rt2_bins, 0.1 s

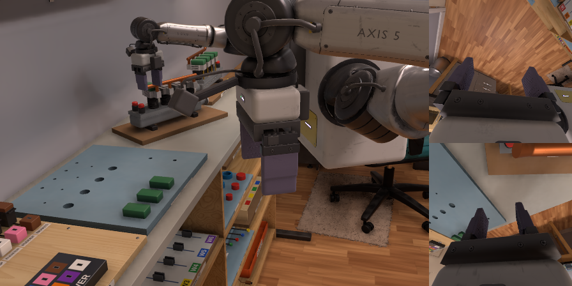R 409 -539 1109, 0 -1 -100, -74 -68 0, 54. L 283 440 1239, 0 0 -100, 0 -100 0, 94. Base. Camera 417 944 1476, -13 -92 -37, -99 16 -5

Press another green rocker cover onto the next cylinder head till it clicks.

0 128 146 121 128 128 133 108 128 128 128 128 128 128 0 128 128 128
